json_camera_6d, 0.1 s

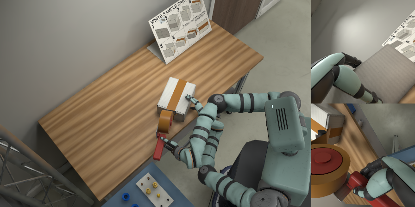R 32 167 1295, -78 -53 34, 9 44 89, 17, tips 11 24 104, 19 55 106, 4 53 105. L 190 -6 1552, -60 -33 73, 34 72 61, 78, tips 13 6 105, 18 -84 106, 4 -85 106. Base. Camera 1419, -4 -49 -87
{"right": {"position": [0.032, 0.167, 1.295], "rotation": [0.626, -0.721, 0.298, 0.086, 0.443, 0.892], "gripper": 0.017, "thumb": [0.011, 0.024, 0.104], "index": [0.019, 0.055, 0.106], "middle": [0.004, 0.053, 0.105]}, "left": {"position": [0.190, -0.006, 1.552], "rotation": [0.724, -0.612, 0.317, 0.339, 0.717, 0.610], "gripper": 0.078, "thumb": [0.013, 0.006, 0.105], "index": [0.018, -0.084, 0.106], "middle": [0.004, -0.085, 0.106]}, "base": [0.000, 0.000, 0.000]}

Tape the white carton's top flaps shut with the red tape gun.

{"right": {"position": [0.022, 0.171, 1.315], "rotation": [0.663, -0.690, 0.288, 0.065, 0.437, 0.897], "gripper": 0.002, "thumb": [0.012, 0.049, 0.094], "index": [0.017, 0.033, 0.097], "middle": [0.004, 0.047, 0.103]}, "left": {"position": [0.188, -0.002, 1.559], "rotation": [0.723, -0.615, 0.315, 0.354, 0.721, 0.596], "gripper": 0.063, "thumb": [0.013, 0.006, 0.104], "index": [0.018, -0.067, 0.108], "middle": [0.003, -0.069, 0.105]}, "base": [0.000, 0.000, 0.000]}
